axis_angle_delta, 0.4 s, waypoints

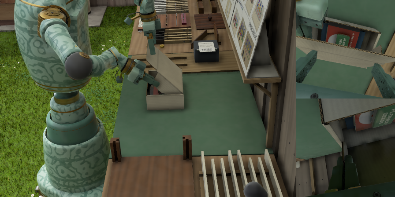R 463 -250 925, 81 0 -58, 1 100 2, 2. L 452 -139 1041, 9 1 -100, 0 100 1, 100. Base. Camera 556 -1766 1759, -7 86 -51, 100 5 -7

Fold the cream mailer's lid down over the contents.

right position: 0.0 0.0 0.0; rotation: 0.64 -0.76 -0.05 0.4; gripper: 2.4
left position: -1.0 -0.2 -1.1; rotation: -0.44 -0.89 -0.08 0.5
base: 0.0 0.0 0.0
